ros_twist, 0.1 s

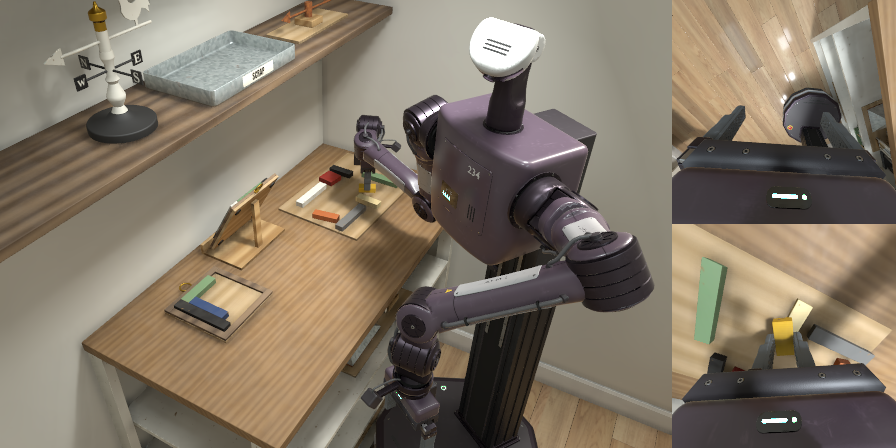R 13 -606 76, -1 0 -100, 49 87 -1, 26. L 424 286 175, 0 0 -100, 0 -100 0, 110. Base. Camera 845 831 1152, -36 -72 -60, -89 45 0

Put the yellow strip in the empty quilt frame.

right_twist: {linear: {x: 0.249, y: 0.155, z: 0.000}, angular: {x: 0.02, y: 0.02, z: 0.64}}
right_gripper: {position: 0.016}
left_twist: {linear: {x: 0.000, y: 0.000, z: 0.000}, angular: {x: 0.00, y: 0.00, z: 0.00}}
left_gripper: {position: 0.110}
cmd_vel: {linear: {x: 0.000, y: 0.000}, angular: {z: 0.00}}
